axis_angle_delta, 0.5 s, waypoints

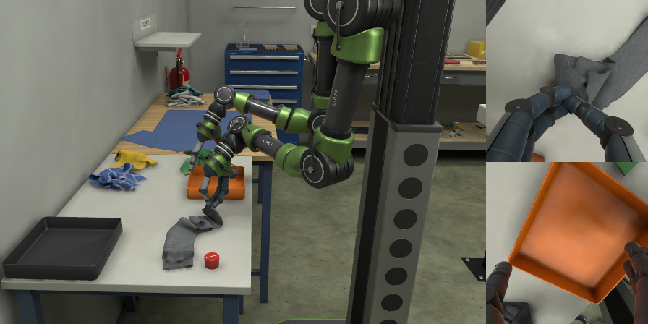R 440 -263 106, -1 0 -100, -80 -60 1, 126, tips 0 -75 145, 12 74 147, -12 74 146. L 418 -29 71, 17 13 -98, 78 59 21, 0, tips 0 6 146, 12 -5 147, -12 -3 147. Base. Camera 319 1194 686, 0 -93 -37, -100 -1 1

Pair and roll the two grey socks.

right position: 0.0 0.0 0.0; thumb: 0.0 0.0 0.0; index: 0.0 0.0 0.0; middle: 0.0 0.0 0.0
left position: -4.5 -3.8 -1.3; rotation: 0.59 -0.81 -0.03 11.9; thumb: 0.0 -1.8 -0.9; index: 0.0 1.3 -0.7; middle: 0.0 1.4 -0.7
base: 0.0 0.0 0.0
